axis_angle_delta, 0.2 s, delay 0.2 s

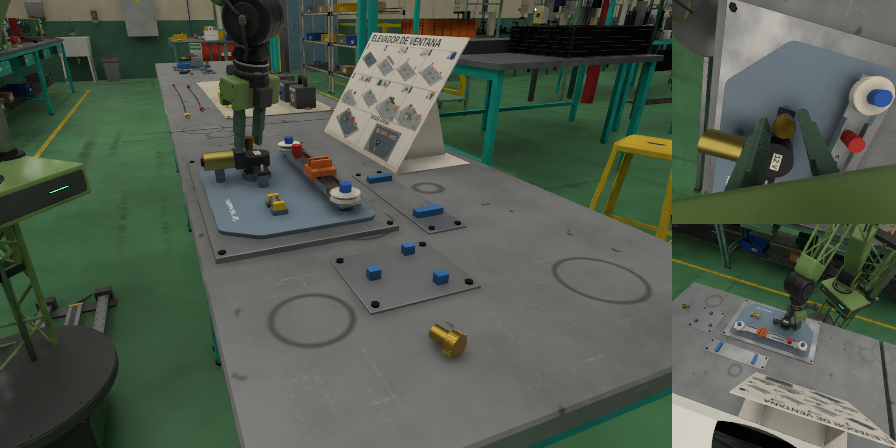R 671 209 66, -18 6 -98, 32 95 0, 35. Base. Camera 1150 -559 301, -32 85 -42, 94 35 -1

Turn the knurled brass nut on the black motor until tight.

position: 0.2 0.0 0.2; rotation: -0.32 -0.95 0.00 11.0
